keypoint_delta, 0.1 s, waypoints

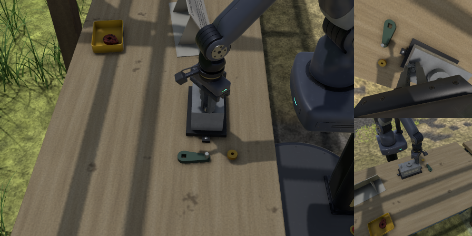R 77 854 799, -1 100 0, -62 -1 78, 16. Base. Camera 958, -1 75 66, 100 1 0

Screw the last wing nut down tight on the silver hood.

R500500500488500510511500488 B500500500
